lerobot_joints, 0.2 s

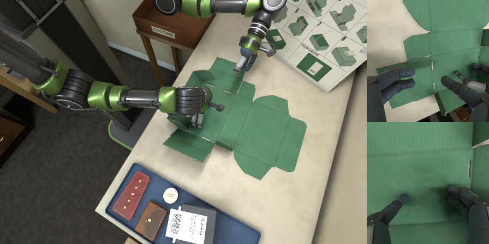R joints -22 9 85 36 -78 103, 505 14 20, 10 -1 -99, 7 -100 1, 81, tips 0 -49 146, 12 48 147, -12 49 146. L joints 15 21 74 59 -110 79, 567 211 89, 2 -34 -94, -15 -93 33, 45, tips 0 32 130, 12 -30 130, -12 -30 131. Torso joints 718. Base. Camera 628 -262 706, -25 28 -93, 87 48 -9
{"right_j1.pos": -22.1, "right_j2.pos": 9.1, "right_j3.pos": 84.9, "right_j4.pos": 36.2, "right_j5.pos": -77.6, "right_j6.pos": 103.3, "right_grip.pos": 64, "right_thumb_x.pos": 0.0, "right_thumb_y.pos": -49.2, "right_thumb_z.pos": 145.5, "right_index_x.pos": 11.5, "right_index_y.pos": 48.2, "right_index_z.pos": 146.6, "right_middle_x.pos": -11.5, "right_middle_y.pos": 48.9, "right_middle_z.pos": 146.3, "left_j1.pos": 14.9, "left_j2.pos": 20.8, "left_j3.pos": 74.1, "left_j4.pos": 59.3, "left_j5.pos": -110.3, "left_j6.pos": 79.1, "left_grip.pos": 35, "left_thumb_x.pos": 0.0, "left_thumb_y.pos": 31.6, "left_thumb_z.pos": 129.6, "left_index_x.pos": 11.5, "left_index_y.pos": -30.2, "left_index_z.pos": 130.2, "left_middle_x.pos": -11.5, "left_middle_y.pos": -30.2, "left_middle_z.pos": 130.7, "t1.pos": 718.0, "forward.pos": 0.0, "left.pos": 0.0, "turn_left.pos": 0.0}

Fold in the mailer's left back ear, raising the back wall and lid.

{"right_j1.pos": -21.7, "right_j2.pos": 8.9, "right_j3.pos": 82.4, "right_j4.pos": 37.4, "right_j5.pos": -75.2, "right_j6.pos": 101.0, "right_grip.pos": 61, "right_thumb_x.pos": 0.0, "right_thumb_y.pos": -51.4, "right_thumb_z.pos": 146.3, "right_index_x.pos": 11.5, "right_index_y.pos": 48.1, "right_index_z.pos": 146.7, "right_middle_x.pos": -11.5, "right_middle_y.pos": 39.6, "right_middle_z.pos": 148.5, "left_j1.pos": 14.8, "left_j2.pos": 32.1, "left_j3.pos": 48.2, "left_j4.pos": 53.6, "left_j5.pos": -106.5, "left_j6.pos": 66.8, "left_grip.pos": 36, "left_thumb_x.pos": 0.0, "left_thumb_y.pos": 32.1, "left_thumb_z.pos": 129.5, "left_index_x.pos": 11.5, "left_index_y.pos": -30.6, "left_index_z.pos": 130.6, "left_middle_x.pos": -11.5, "left_middle_y.pos": -29.6, "left_middle_z.pos": 130.7, "t1.pos": 716.7, "forward.pos": 0.0, "left.pos": 0.0, "turn_left.pos": 0.0}
